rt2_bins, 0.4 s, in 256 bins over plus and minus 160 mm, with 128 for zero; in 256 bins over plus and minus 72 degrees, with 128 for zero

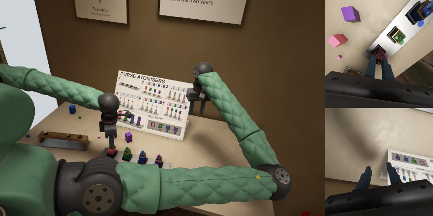R 529 -664 1033, 0 0 -100, 0 100 0, 40. L 455 -258 933, 0 0 -100, -100 -8 0, 16. Base. Camera -342 -317 1638, 82 -17 -54, -16 -99 6

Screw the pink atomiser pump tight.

0 128 128 128 128 128 128 162 128 128 128 128 128 49 234 128 128 128
